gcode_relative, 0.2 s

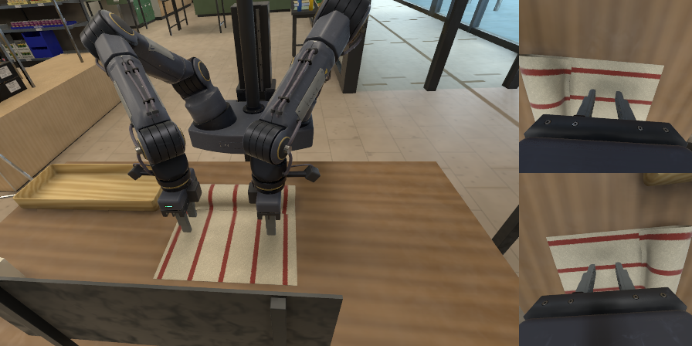R 557 -91 910, -1 0 -100, -100 -1 1, 36. L 556 109 909, -1 0 -100, 100 1 -1, 36. Base. Camera 966 153 1392, -77 -12 -63, -10 99 -7

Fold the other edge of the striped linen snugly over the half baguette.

T1 G91 G1 X46.6 Y0.9 Z-8.8
T2 G91 G1 X46.9 Y0.0 Z-8.3
